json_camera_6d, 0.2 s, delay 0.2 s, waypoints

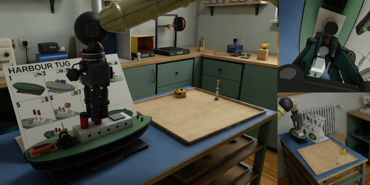R -120 56 658, 1 95 31, -60 -24 76, 18. Camera 407, -1 -95 -31
{"arm": {"position": [-0.120, 0.056, 0.658], "rotation": [-0.802, 0.193, -0.565, -0.597, -0.243, 0.764], "gripper": 0.018}}

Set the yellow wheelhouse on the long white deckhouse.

{"arm": {"position": [-0.120, 0.056, 0.658], "rotation": [-0.796, 0.197, -0.572, -0.605, -0.242, 0.759], "gripper": 0.034}}
